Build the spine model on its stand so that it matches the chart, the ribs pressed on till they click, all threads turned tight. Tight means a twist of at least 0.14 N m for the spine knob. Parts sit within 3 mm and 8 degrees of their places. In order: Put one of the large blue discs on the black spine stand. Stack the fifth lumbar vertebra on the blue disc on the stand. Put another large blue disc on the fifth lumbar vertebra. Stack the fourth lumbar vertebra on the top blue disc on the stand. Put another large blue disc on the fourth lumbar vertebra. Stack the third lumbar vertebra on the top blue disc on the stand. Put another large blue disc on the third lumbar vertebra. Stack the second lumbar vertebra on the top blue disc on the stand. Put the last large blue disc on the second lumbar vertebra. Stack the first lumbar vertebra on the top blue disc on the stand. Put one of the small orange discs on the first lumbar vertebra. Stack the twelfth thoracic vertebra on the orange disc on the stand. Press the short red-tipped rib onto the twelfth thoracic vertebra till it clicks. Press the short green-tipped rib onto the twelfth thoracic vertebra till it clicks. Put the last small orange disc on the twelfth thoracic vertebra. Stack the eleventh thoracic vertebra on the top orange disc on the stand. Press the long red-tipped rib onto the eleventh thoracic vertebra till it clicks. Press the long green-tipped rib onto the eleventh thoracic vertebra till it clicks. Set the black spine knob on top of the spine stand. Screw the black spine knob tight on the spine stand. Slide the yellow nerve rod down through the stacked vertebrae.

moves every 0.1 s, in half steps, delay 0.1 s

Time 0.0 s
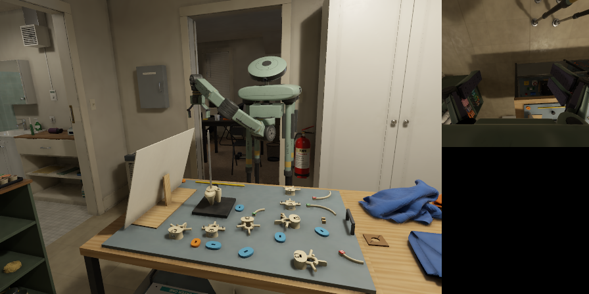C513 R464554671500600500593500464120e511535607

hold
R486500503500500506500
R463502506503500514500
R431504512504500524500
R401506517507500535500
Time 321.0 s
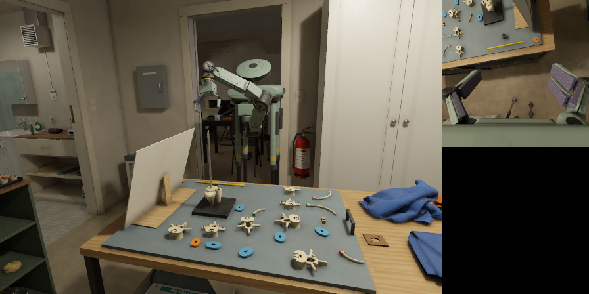C513 R482534594497589454411518541120e562526622

B557500500
B549500500
B536500500
B519500500
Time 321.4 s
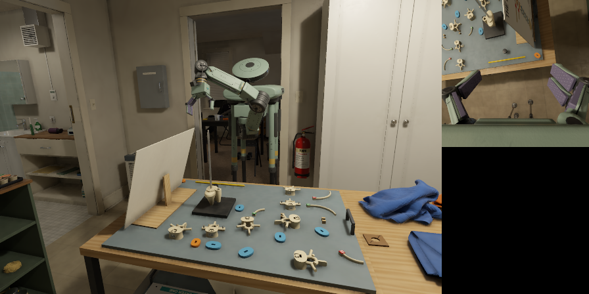C513 R474535570497589455411518541120e552526597

hold
hold
hold
hold
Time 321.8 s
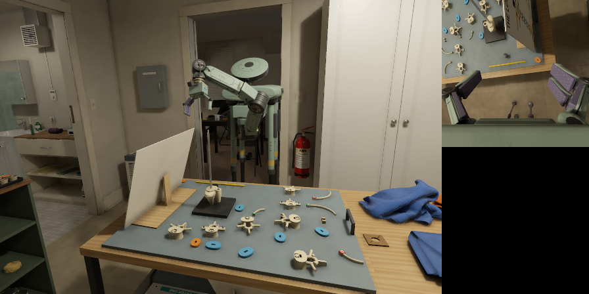C513 R473534568497589455411518541120e552526596

hold
hold
hold
B496500500
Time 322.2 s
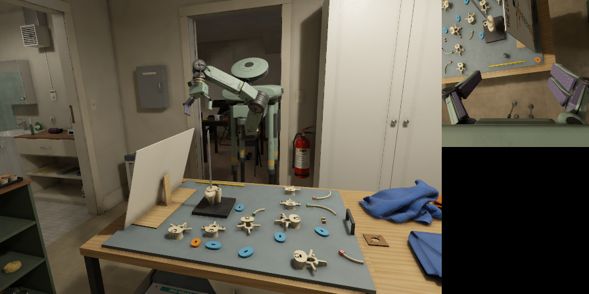C513 R473534568497589454411518541120e552526596

B485500500
B469500500
B455500500
B445500501
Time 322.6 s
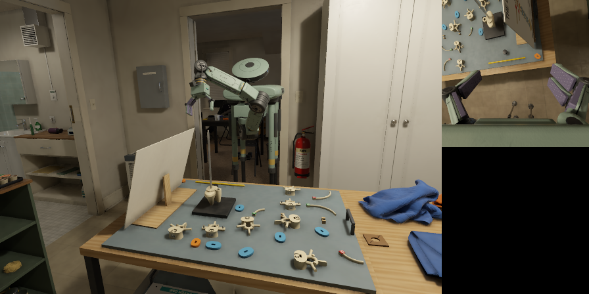C513 R475535575497589455411518541120e554526601

B441500501
B441500500
B449500500
B462500500
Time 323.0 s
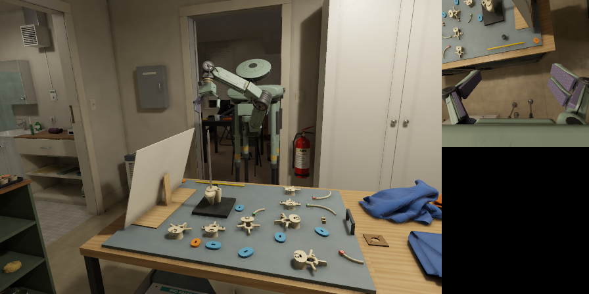C513 R485533601497589454411518541120e564526628

B477500500
hold
hold
hold
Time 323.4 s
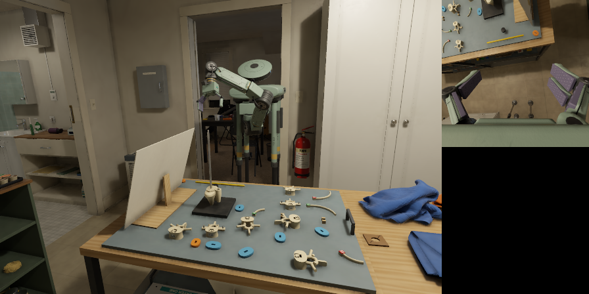C513 R487534606497589454411518541120e566526634

hold
hold
hold
hold
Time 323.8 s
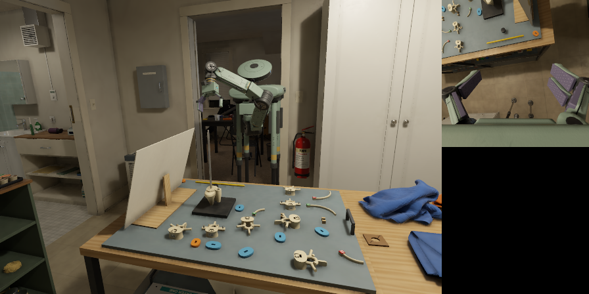C513 R486534606497589454411518541120e565526634

B503500500
B512500500
B527500500
B542500500
B553499500
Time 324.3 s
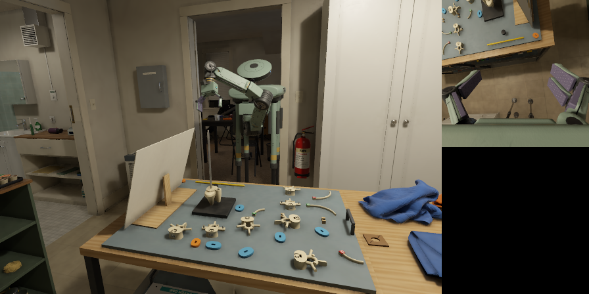C513 R484534599497589454411518541120e562526625

B558499500
B558500500
B554500500
B542500500
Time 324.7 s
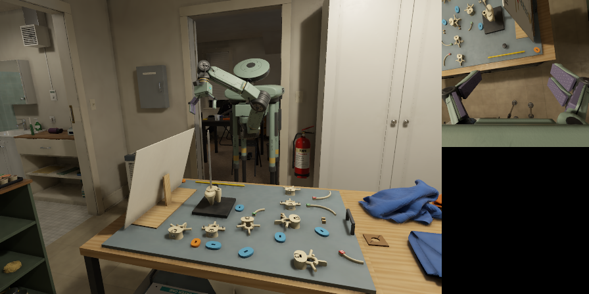C513 R476534577497589454411518541120e554526602

B527500501
B511500500
hold
hold
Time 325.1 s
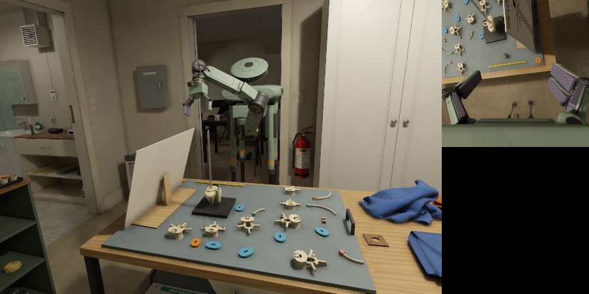C513 R473534567497589455411518541120e552526595

hold
hold
hold
hold
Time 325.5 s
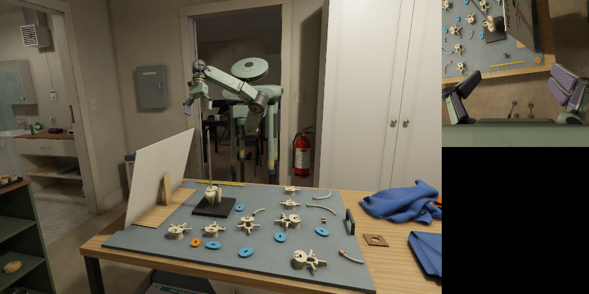C513 R473534568497589454411518541120e552526596

B499500500
B491500500
B478500500
B462500500
B449500500
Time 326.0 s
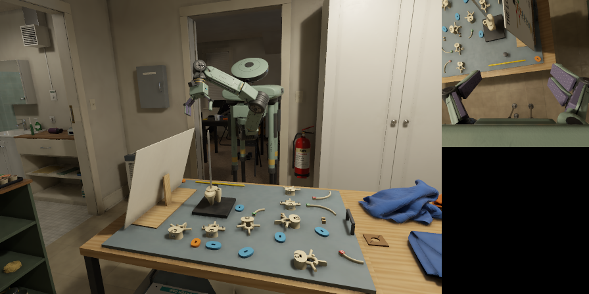C513 R474535572497589455411518541120e554526603

B441500500
B441500501
B445500501
B454500500
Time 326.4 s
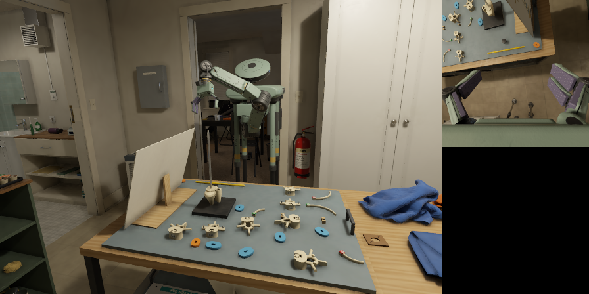C513 R481534592497589454411518541120e561526620

B468500500
B486500500
hold
hold
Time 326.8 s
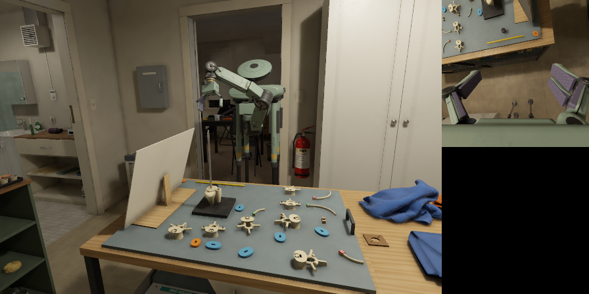C513 R486534606497589454410518541120e566526634

hold
hold
hold
hold
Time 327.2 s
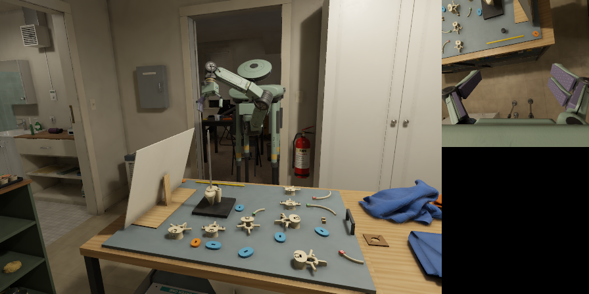C513 R486534605497589454410518541120e565526633

B500500500
B506500500
B519500500
B535500500
B550499499
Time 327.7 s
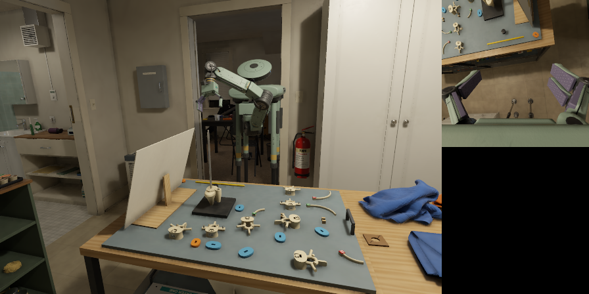C513 R485533603497589454410518541120e564526631

B557499499
B559499499
B557500500
B549500500
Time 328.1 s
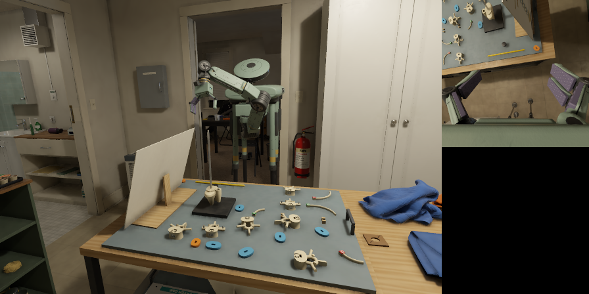C513 R476534579497589454411518541120e555526605

B535500500
B518500500
hold
hold
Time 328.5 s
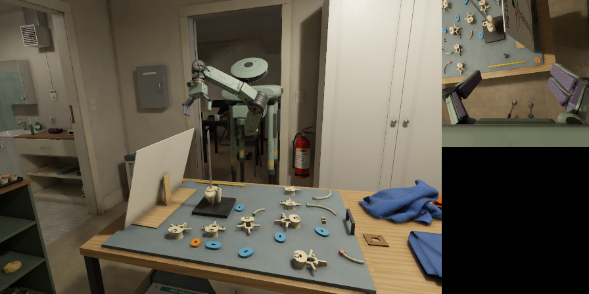C513 R472535567497589455411518541120e551526595

hold
hold
hold
hold
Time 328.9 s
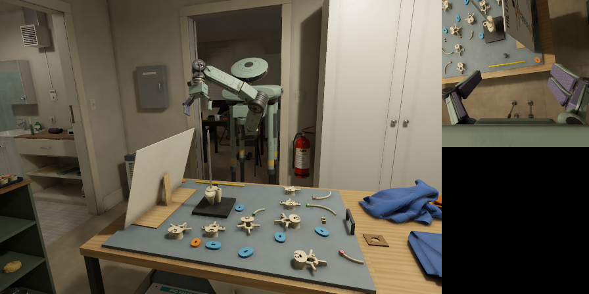C513 R472534568497589454411518541120e552526596

hold
B495500500
B483500500
B468500500
B454500500
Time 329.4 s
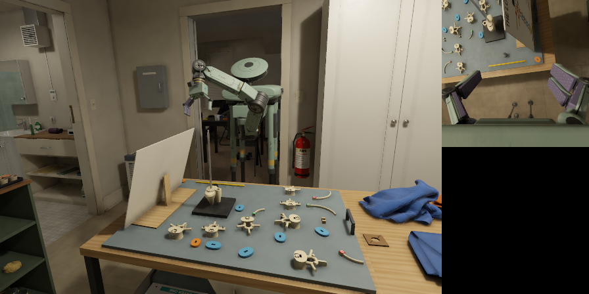C513 R473535571497589455411518541120e554526602

B444500500
B440500500
B443500500
B451500500
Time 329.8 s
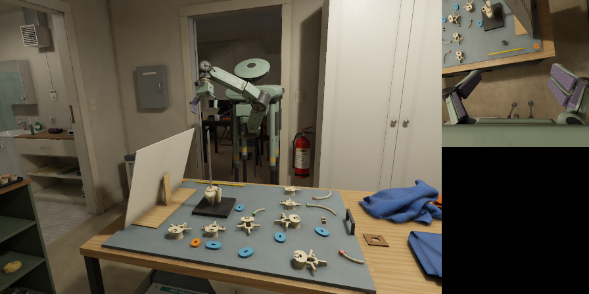C513 R480534590497589454411518541120e559526618

B464500500
B481500500
hold
hold
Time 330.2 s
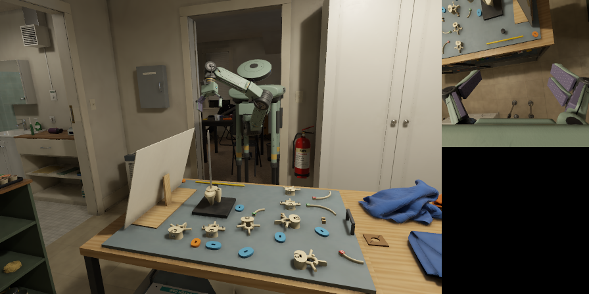C513 R486534606497589454411518541120e565526634

hold
hold
hold
hold
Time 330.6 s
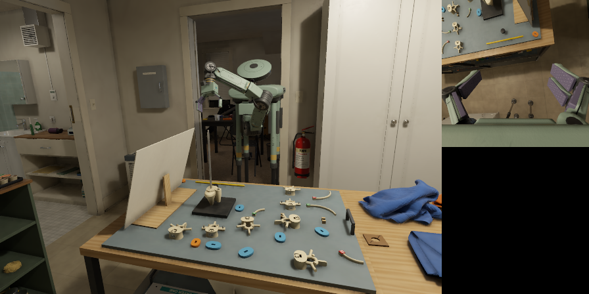C513 R485534605497589454411518541120e565526633

hold
B504500500
B515500500
B530500500
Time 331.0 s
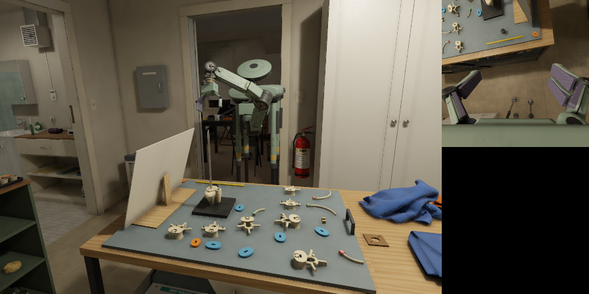C513 R485534605497589454411518541120e565526633

B545500500
B556500500
B559500500
B556500500
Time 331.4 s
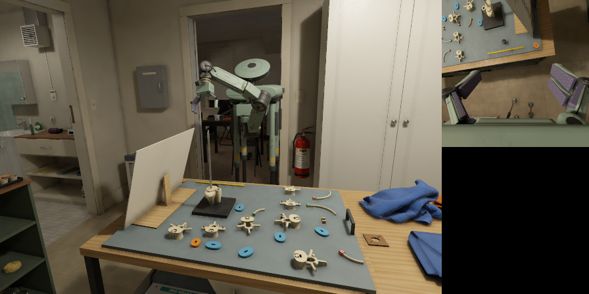C513 R479534586497589454411518541120e559526617

B549500500
B537500500
B521500500
hold
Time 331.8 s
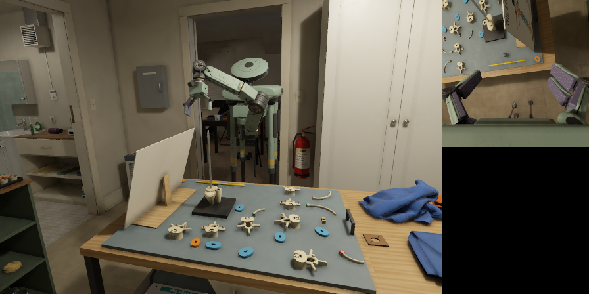C513 R472535567497589455411518541120e551526596

hold
hold
hold
hold
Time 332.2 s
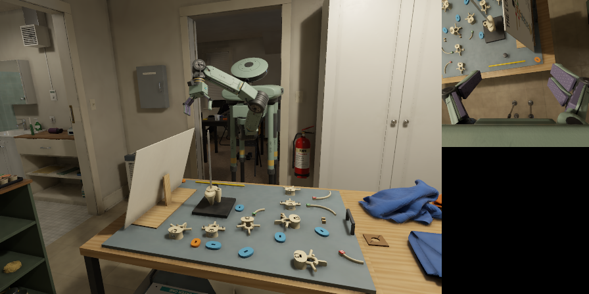C513 R472534568497589454411518541120e552526596

hold
hold
B497500500
B486500500
B471500500
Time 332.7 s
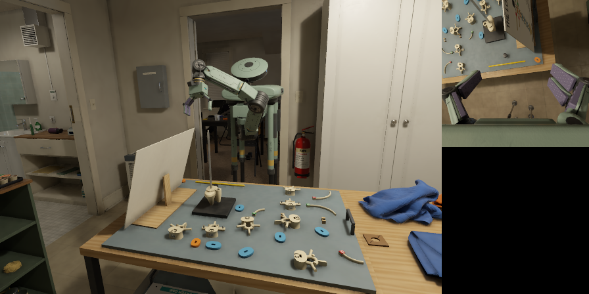C513 R473534568497589455411518541120e552526598

B456500500
B445500500
B440500500
B441500501
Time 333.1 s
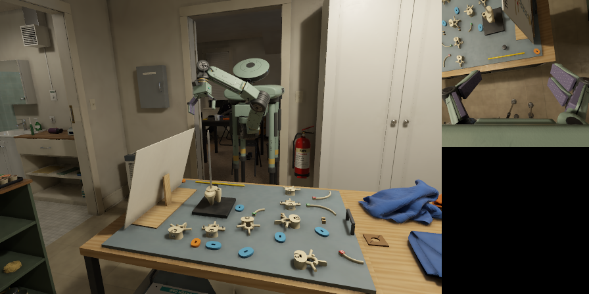C513 R479534586497589455411518541120e559526617

B448500501
B460500500
B477500500
hold
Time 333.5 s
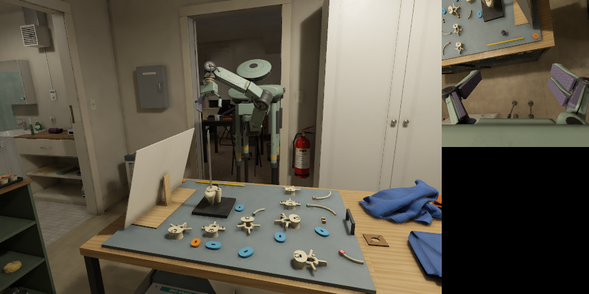C513 R486534606497589454411518541120e565526634

hold
hold
hold
hold
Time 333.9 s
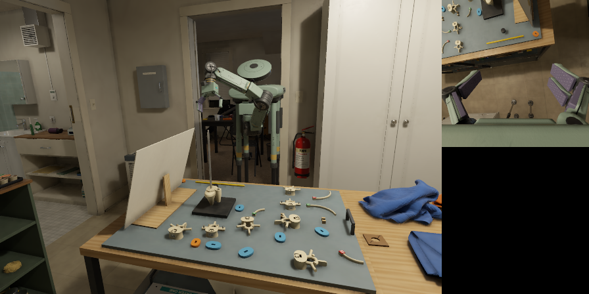C513 R486534605497589454410518541120e565526633

hold
hold
B503500500
B512500500
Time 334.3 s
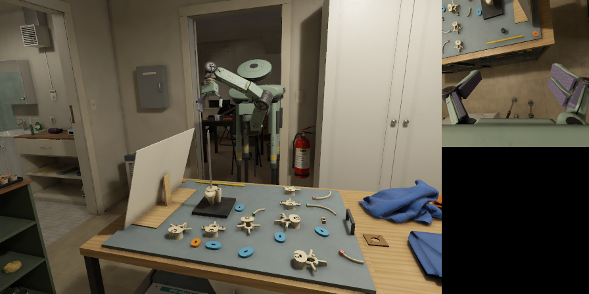C513 R486534605497589454410518541120e565526633

B527500500
B543500500
B554500500
B560500499
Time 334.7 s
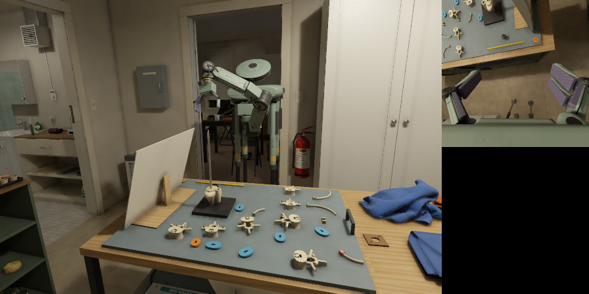C513 R482534594497589454410518541120e562526625

B559500499
B551500500
B540500500
B525500500
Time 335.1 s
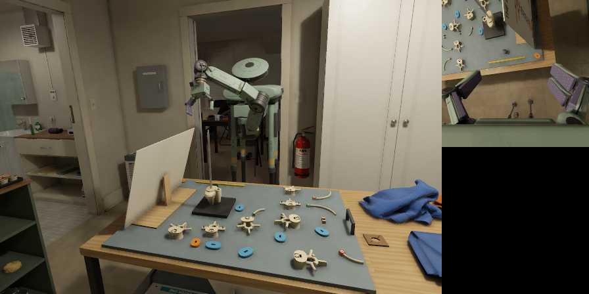C513 R473534570497589455411518541120e553526598

hold
hold
hold
hold
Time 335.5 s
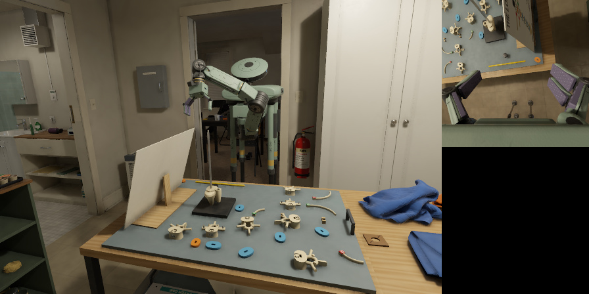C513 R473534569497589454411518541120e552526596

hold
hold
hold
B498500500
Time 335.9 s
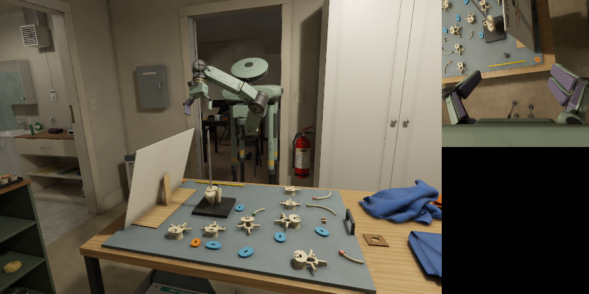C513 R473534568497589454411518541120e552526596

B489500500
B474500500
B459500500
B447500500
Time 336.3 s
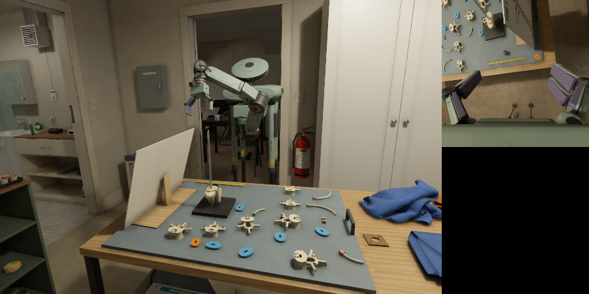C513 R476535576497589455411518541120e555526605

B442500500
B441500500
B445500499
B456500499
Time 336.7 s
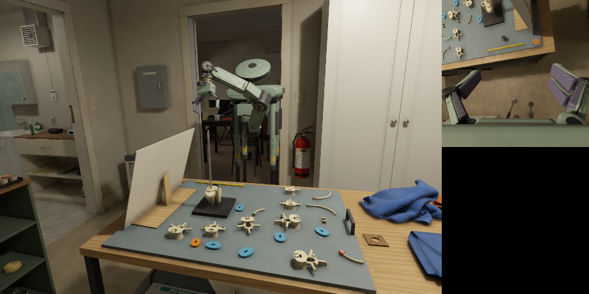C513 R484534600497589454411518541120e563526627

B471500500
hold
hold
hold
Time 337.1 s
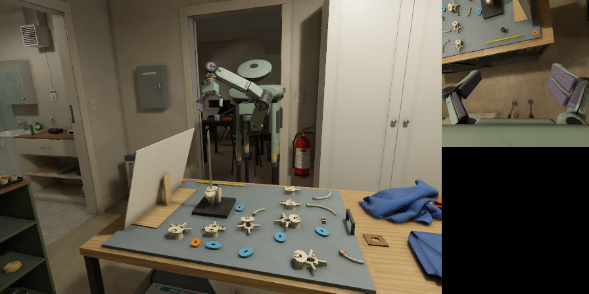C513 R486534607497589454411518541120e565526635

hold
hold
hold
hold
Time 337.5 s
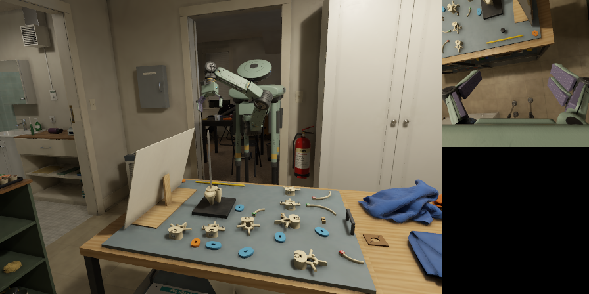C513 R486534606497589454411518541120e565526634

B501500500
B509500500
B522500500
B538500500
B551500500
